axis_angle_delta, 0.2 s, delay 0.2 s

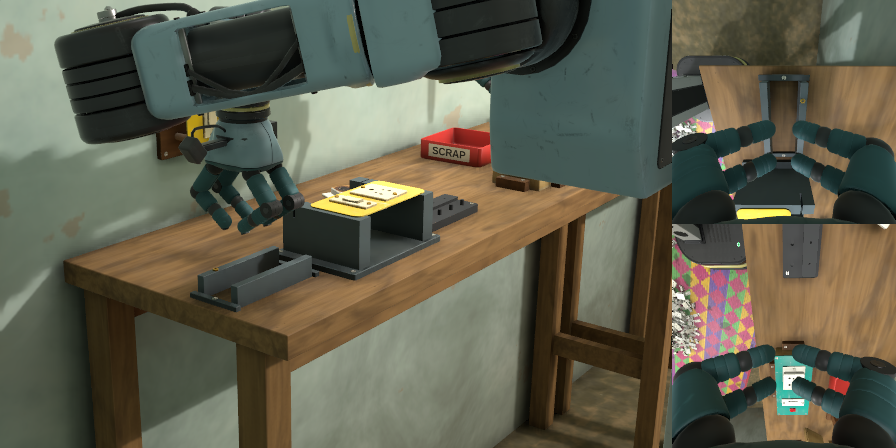R 395 -431 144, 0 0 -100, 100 0 0, 14, tips 19 -15 109, 19 15 109, -19 15 109, -19 -15 110. L 446 94 69, 0 0 -100, 100 0 0, 14, tips 19 15 109, 19 -15 109, -19 -15 109, -19 15 109. Base. Camera -313 898 434, 59 -75 -31, -79 -62 0

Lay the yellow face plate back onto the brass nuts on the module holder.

right position: 0.0 0.0 0.0; rotation: -0.32 -0.95 0.03 0.1; gripper: 1.3; thumb: 0.0 0.0 0.0; index: 0.0 0.0 0.0; middle: 0.0 0.0 0.0; ring: 0.0 0.0 0.0
left position: -1.0 -6.9 3.7; gripper: 8.1; thumb: 0.0 4.0 2.2; index: 0.0 -4.0 2.2; middle: 0.0 -4.0 2.2; ring: 0.0 4.0 2.2
base: 0.0 0.0 0.0
